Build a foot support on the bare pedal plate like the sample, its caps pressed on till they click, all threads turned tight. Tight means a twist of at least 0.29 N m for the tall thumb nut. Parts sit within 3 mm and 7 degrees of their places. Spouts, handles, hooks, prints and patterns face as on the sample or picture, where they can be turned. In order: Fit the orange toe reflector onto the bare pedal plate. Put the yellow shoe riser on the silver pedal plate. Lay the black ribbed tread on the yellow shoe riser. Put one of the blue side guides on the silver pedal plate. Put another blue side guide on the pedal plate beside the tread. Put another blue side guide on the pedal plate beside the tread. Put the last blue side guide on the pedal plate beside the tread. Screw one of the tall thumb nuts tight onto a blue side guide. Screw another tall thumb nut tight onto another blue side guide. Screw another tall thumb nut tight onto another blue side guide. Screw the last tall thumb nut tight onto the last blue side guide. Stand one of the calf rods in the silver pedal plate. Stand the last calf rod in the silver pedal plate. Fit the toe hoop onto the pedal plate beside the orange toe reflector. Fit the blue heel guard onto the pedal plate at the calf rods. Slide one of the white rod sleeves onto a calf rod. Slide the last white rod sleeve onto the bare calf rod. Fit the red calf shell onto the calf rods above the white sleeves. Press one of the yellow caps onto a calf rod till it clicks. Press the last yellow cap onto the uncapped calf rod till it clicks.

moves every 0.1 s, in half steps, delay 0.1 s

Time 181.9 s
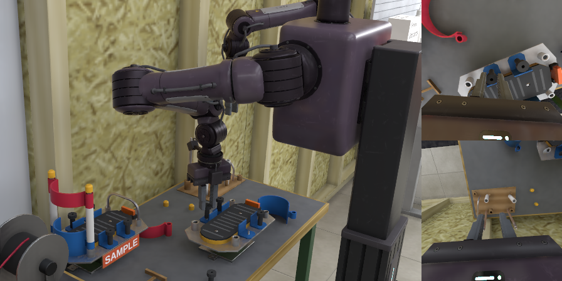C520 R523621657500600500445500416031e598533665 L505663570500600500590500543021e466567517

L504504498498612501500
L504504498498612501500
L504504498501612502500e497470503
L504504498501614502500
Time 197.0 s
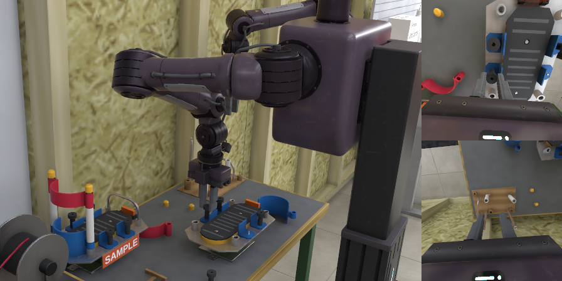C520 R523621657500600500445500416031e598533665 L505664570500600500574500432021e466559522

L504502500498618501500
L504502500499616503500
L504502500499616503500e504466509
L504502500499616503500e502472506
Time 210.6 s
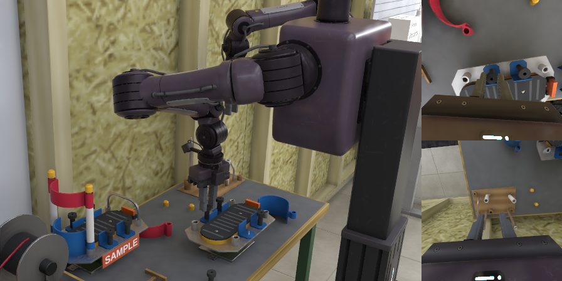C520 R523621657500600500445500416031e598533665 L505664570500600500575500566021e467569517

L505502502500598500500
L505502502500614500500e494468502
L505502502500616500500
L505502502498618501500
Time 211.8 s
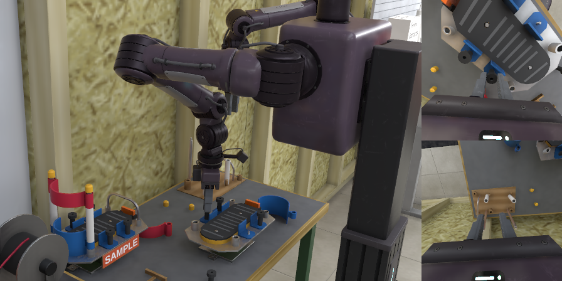C520 R523621657500600500445500416031e598533665 L505664570500600500494500400021e468551526

L505502502498618501500
L505502502498618501500e498492494
L505502502499616503500e497498493
L505502502499616503500e496504491
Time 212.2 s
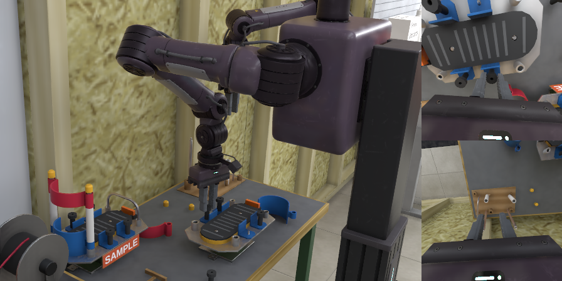C520 R523621657500600500445500416031e598533665 L505664570500600500419500442021e469548528

L505502502499616503500e497504493
L505502502499618503500e497502493
L505502502501618502500e496504491
L505502502501616502500e497500493
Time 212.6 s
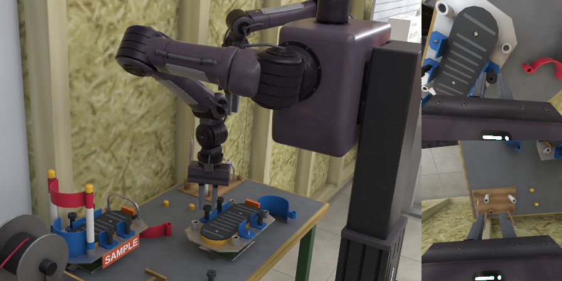C520 R523621657500600500445500416031e598534665 L505664570500600500407500537021e469548528

L505502502501616502500e496504491
L505502502501618502500e497502493
L505502502500618500500e495506489
L505502502500616500500
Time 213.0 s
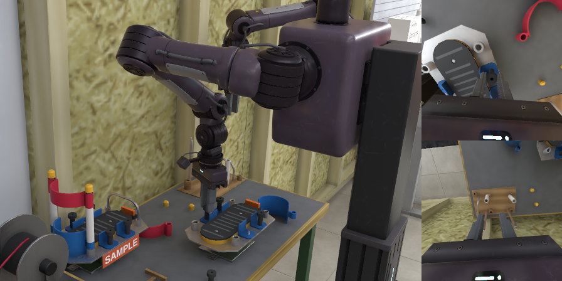C520 R523621657500600500445500416031e598534665 L505664570500600500459500591021e469548529

L505502502500608500500
L505502502500568500500
L505502502500526500500
hold
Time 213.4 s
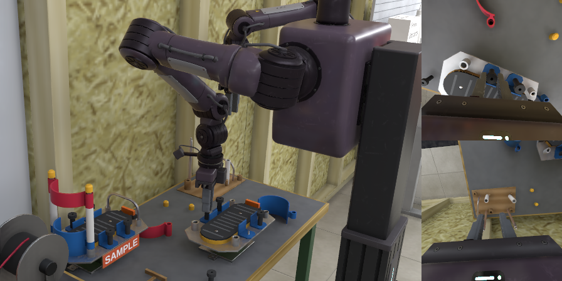C520 R523621657500600500445500416031e598534665 L505664570500600500529500596021e470545531

hold
L505502502500500500510
L505502502500500500509
hold
hold
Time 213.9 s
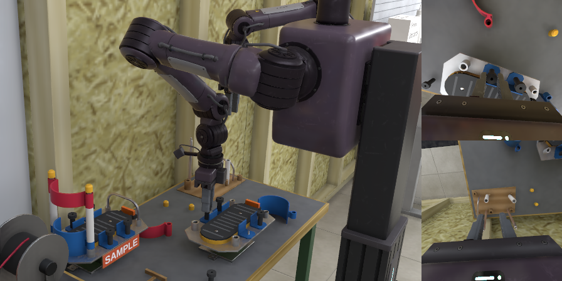C520 R523621657500600500445500416031e598534665 L505664570500600500532500595021e470544531

hold
hold
L502500499500494500500
L504500498500460500500
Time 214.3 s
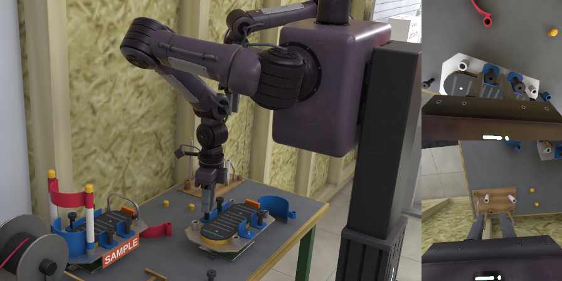C520 R523621657500600500445500416031e598534665 L505664570500600500530500595030e470545531

L504500500501426502500
L503502501501412502500
L503502501500408500500
L504502500500408500500
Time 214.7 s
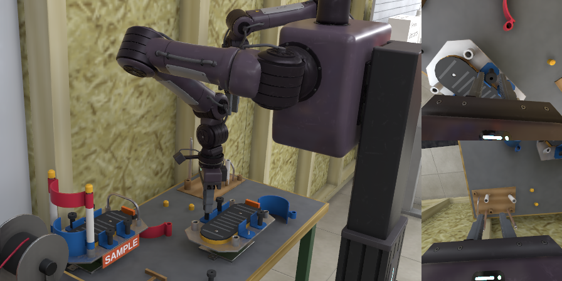C520 R523621657500600500445500416031e598534665 L505664570500600500478500597030e469549528

L504502498500414500500
L504500498500448500500
L503500501501482502500
hold
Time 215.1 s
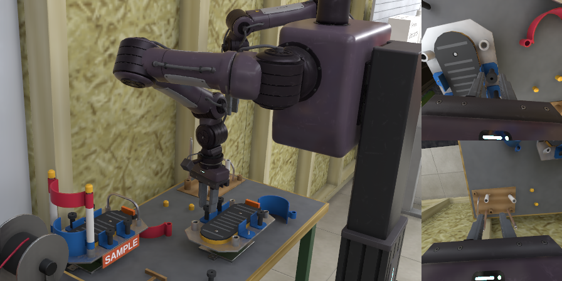C520 R523621657500600500445500416031e598534665 L505664570500600500434500575030e467554525

L504502500500500500470
hold
hold
hold
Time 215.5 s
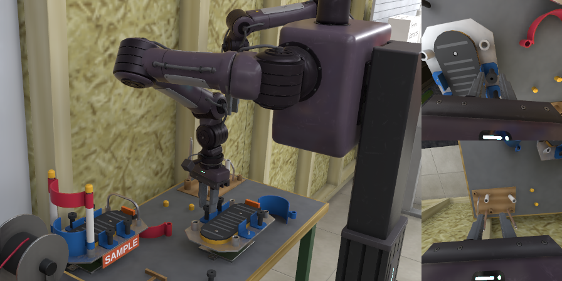C520 R523621657500600500445500416031e598534665 L505664570500600500433499575026e467554525

hold
hold
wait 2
L504500500498546501500
L504500500498582501500
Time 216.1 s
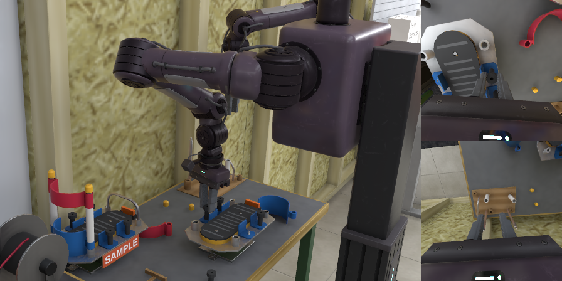C520 R523621657500600500445500416031e598534665 L505664570500600500437499577021e467554524

L504500500498560501500
L504500500498524501500
hold
hold
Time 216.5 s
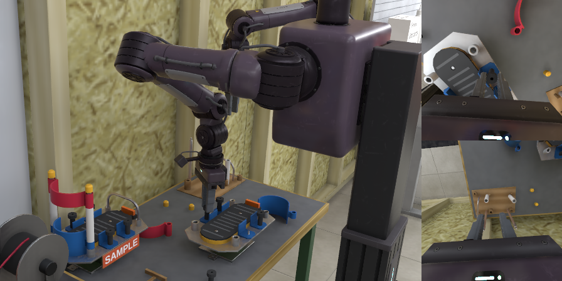C520 R523621657500600500445500416031e598534665 L505664570500600500467500594021e468551526

L504500500500502500510
hold
hold
hold
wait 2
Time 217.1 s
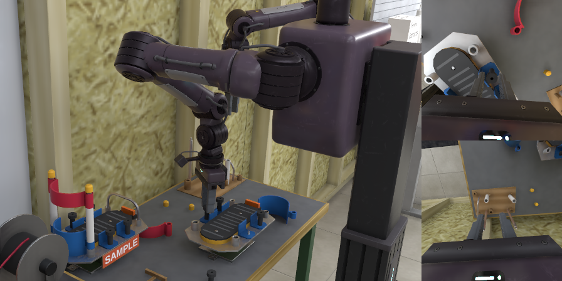C520 R523621657500600500445500416031e598534665 L505664570500600500467500594031e468551526

hold
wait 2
L503486501
L503470501
L504464500
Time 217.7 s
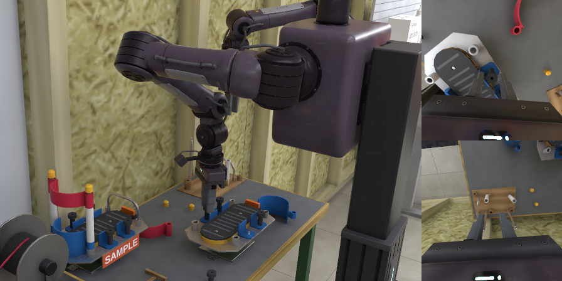C520 R523621657500600500445500416031e598534665 L505663570500600500468500595031e468550526

L504468500
L505480502
L504494500
hold
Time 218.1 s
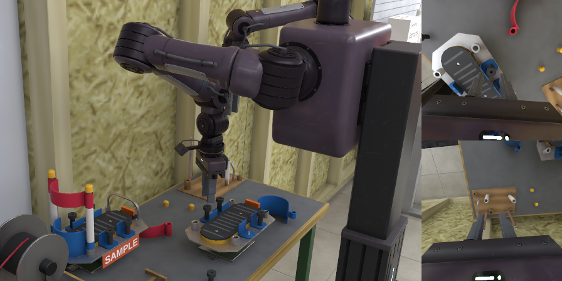C520 R523621657500600500445500416031e598534665 L505656570500600501467499595031e467546524

hold
B496500505
B486502518
B471503535
